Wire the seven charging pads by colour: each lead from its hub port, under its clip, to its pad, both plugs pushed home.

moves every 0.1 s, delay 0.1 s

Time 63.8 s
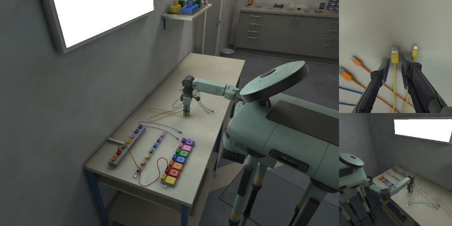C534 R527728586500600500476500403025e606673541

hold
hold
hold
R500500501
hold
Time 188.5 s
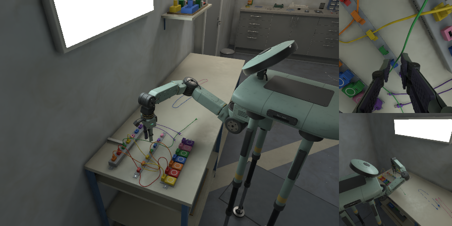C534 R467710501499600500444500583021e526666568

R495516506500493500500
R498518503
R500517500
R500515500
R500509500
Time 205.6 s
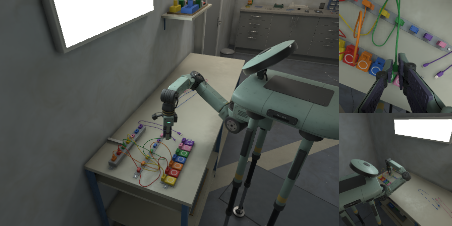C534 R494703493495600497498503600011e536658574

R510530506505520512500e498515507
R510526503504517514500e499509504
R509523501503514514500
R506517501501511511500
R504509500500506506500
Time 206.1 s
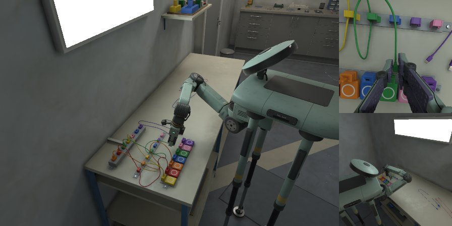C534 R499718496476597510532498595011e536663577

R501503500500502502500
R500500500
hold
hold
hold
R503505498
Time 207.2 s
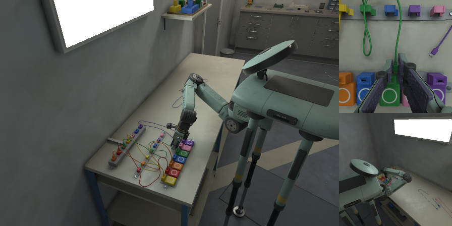C534 R502723495471595512538500593011e535664577

R503493498498500494500
R503492499496500492497
R503494499496500491507
R503497499496500491500
R504500498497500491500
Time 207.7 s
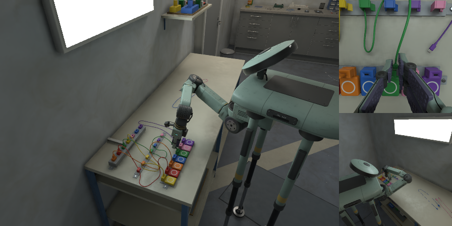C534 R504720494483598507538500593011e535666578

R504502498497500492500
R503503498497500493500
R502502499497500494500
R503501499498500494500
R503500499498500495500
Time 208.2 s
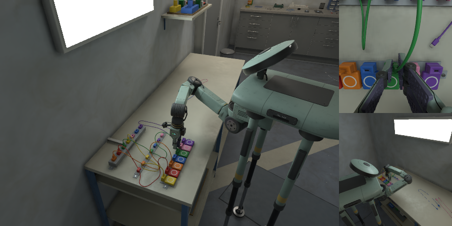C534 R505720494496600502538500593011e533670578

R502500499499500497500
hold
hold
R499498500500500499490
R497495501499500499500
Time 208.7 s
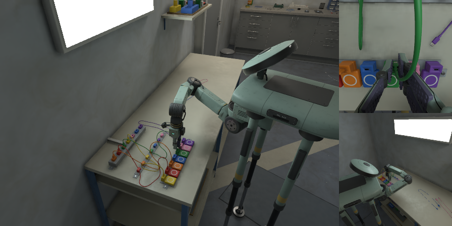C534 R505720494500600501538500593010e533671578

R497491500496500499500
R499490499493500499500
R503491496489500498500
R506495493486500497500
R507501494487500497500
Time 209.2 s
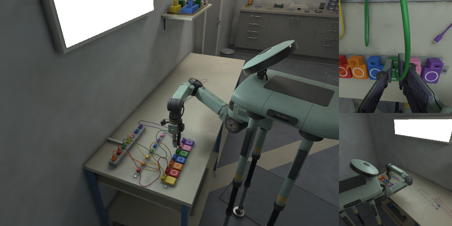C534 R505716492503599488538510592010e535674581

R505505496490500498500
R503506497
R501505499498500500500e500510502
R500503500
hold
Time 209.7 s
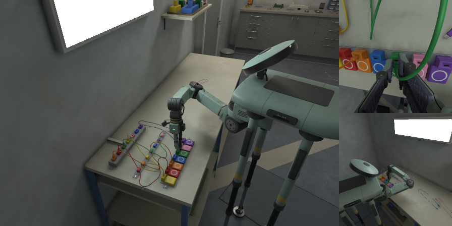C534 R507718491505597476538521590010e537683586

hold
R499502501
R498502501
R496502502
R496502503
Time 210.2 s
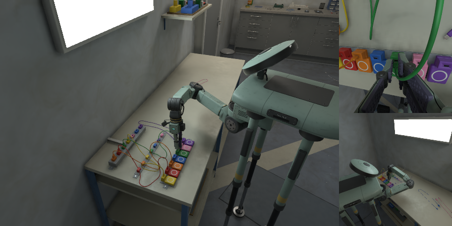C534 R507718491505597475538521590010e537684586

R499502503503501503500
R502502503506501505500
R502501501511500505500
R502501500515500503500
R502502498516500501500
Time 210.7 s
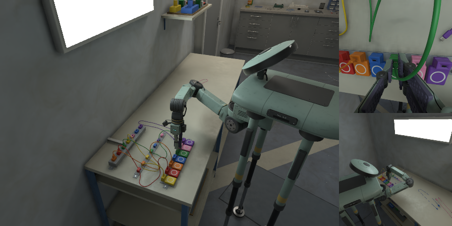C534 R507718491499599485538514592010e537679585

R501503497513500499500
R500504498508500498500
R500506500
hold
hold
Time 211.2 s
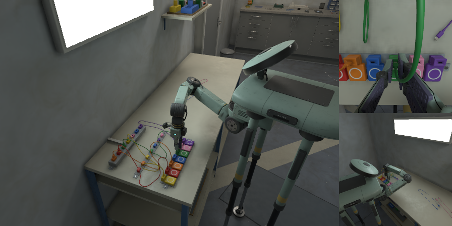C534 R507718490500600500538500593010e531669576

R501505500
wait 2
R501506500
R501509500
R501511500
R501512500
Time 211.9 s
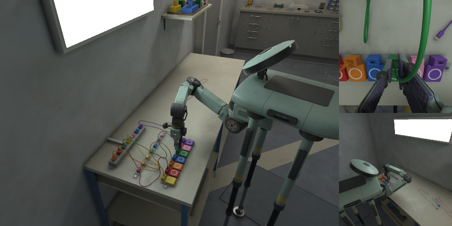C534 R507719490499600500538500593010e531670576

R501512500
hold
hold
R501505500
R501500500
R501499500
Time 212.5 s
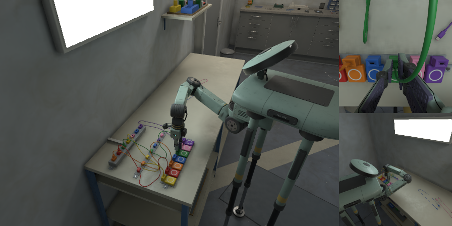C534 R507719490500600500538500593010e531670576

hold
hold
R501500500500500500513
hold
hold
hold
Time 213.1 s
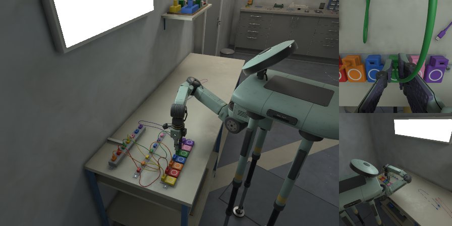C534 R507719490500600500538500593013e531670576

hold
hold
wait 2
R500489500
R500476500
R500464500e502486495
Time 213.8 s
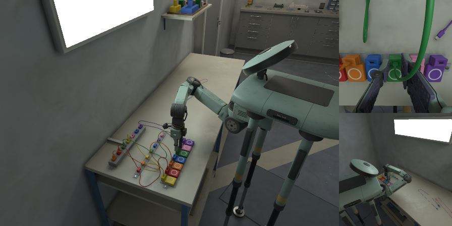C534 R507718490500600500538500593023e532669576

R500455500e502483493
R499452500e503480491
R500453503500501499520e506479493
R503462517500505499500e514485505
R507476533500510500500e524494520
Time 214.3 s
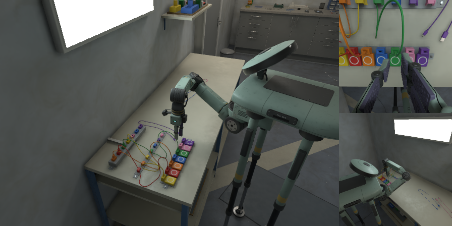C534 R507694490500600500538500592024e534659573

R509491546500514500500e532503531
R510501551501515500500e536509535
R510505553501516500500e539512534
R511506554501516500500e549505532
R511506552500515499500e554499526
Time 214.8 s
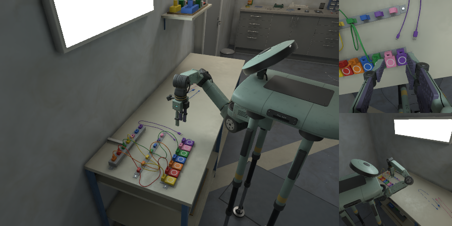C534 R512689514500600500560500580043e551661588

R511506553500516499500
R510506553501516500500e552502518
R510505553501516500500e554498513
R511505552501515500500
R510505553500515500500e548502506
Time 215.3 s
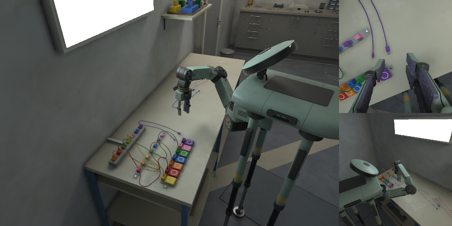C534 R518693545500600500582500557043e585663601

R510506553500516500500e546496500
R510505552501516500500
R510505552501515500500
R510506553501515500500
R511506552501516499500e530493493
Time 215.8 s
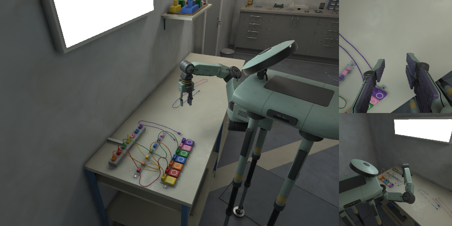C534 R523695570500600500594500534043e602664602

R511505552501516500500e527490491
R510504552501516500500
R509506553501516500500
R510506552501515500500
R510505553501515500500
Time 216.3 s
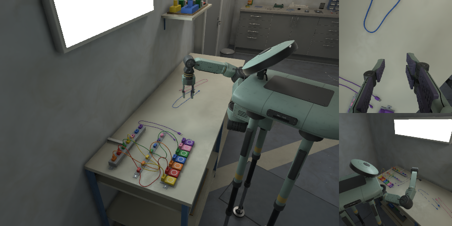C534 R528698599501600500600500505043e615664599

R510505552501515500500
R510506553501516500500
R510506553501516500500
R509505553501516500500
R509505552501516500500
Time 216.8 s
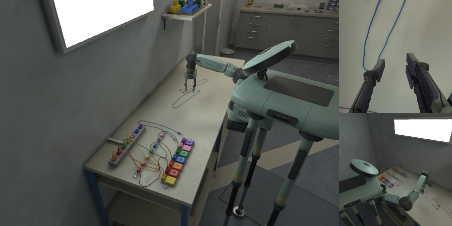C534 R535701627501600500597499476043e616666600

R509505551501515501500
R509507552501515501500
R508509551501516500500
R507515546501516500500
R506521539502515500500
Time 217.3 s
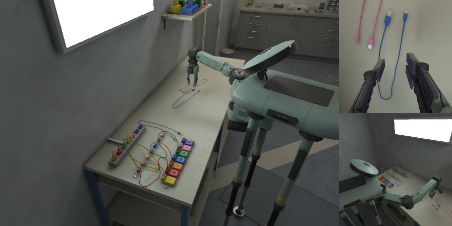C534 R540705655500600499586499449043e609668602

R504527531502514500500
R502530524501512500500
R501528517501510500500
R500522511501507500500
R500513505501504500500
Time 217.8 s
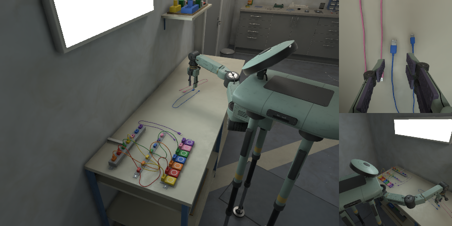C534 R543719671500600500571500430043e602675605

hold
hold
R500499500500500500500
hold
hold
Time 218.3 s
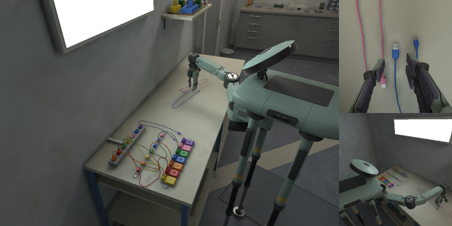C534 R543722673500600500569500427043e602676605

R500507500500501500482
R500514500500502500500
R501516500
R500513500
R500508500
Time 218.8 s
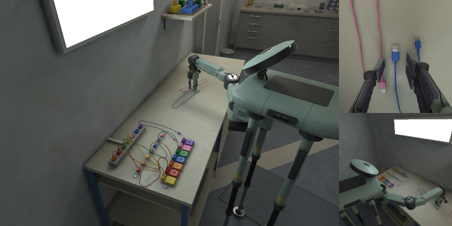C534 R543726673500600500567500426043e603678606

R500503500
R501503500499500499474
hold
R501503499
hold
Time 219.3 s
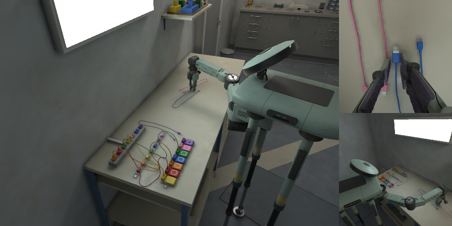C534 R543728673500600501567501426016e603679606

hold
R501503499499500500497
hold
hold
R502507498
R503510496
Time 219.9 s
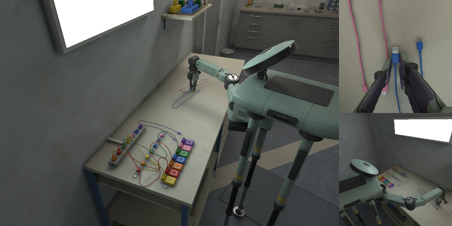C534 R543728673499600501567501426015e603679606

R504511496
hold
hold
hold
R503499496
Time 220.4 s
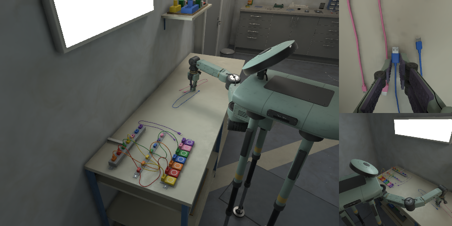C534 R543728672498600502567503426015e605679606

R503487494
R501472493e497488498
R500462492500499500500e498485497
R500460490501497501500
R500460488502496502500
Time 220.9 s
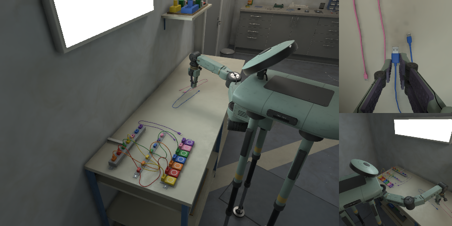C534 R544716669499600501568501427015e605675605

R500456484505493504500
R500451479507490505500
R499447474509486507500
R498446471511484508500
R499446470513483507500
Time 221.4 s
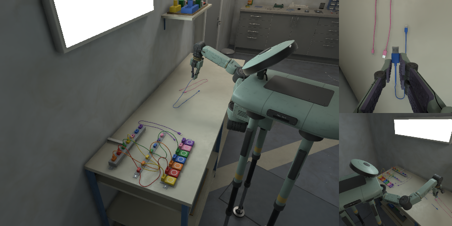C534 R544690658489599513579517441015e615664599

R498446469513483507500
R498446468514483506500e522492487
R498447470514484506500e515501494
R498447471515484505500e511499494
R499447472515484505500e508497494
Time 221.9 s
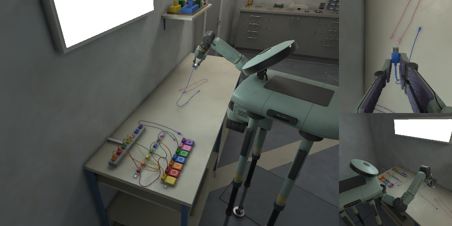C534 R543661641470590532589538475015e628657592

R499446473515484505500e503499498
R499447475515483505500e502498498
R500451479515483505500e501497498
R501452481515483505500e499499500
R501455483515483505500e498500501
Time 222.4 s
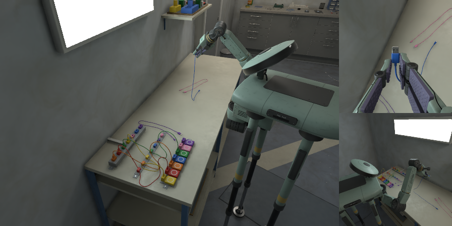C534 R543633628451575544587548516015e631655589

R501457486515483505500
R502458488515484505500
R503460489515485505500
R503461490516485505500
R503462491517486506500
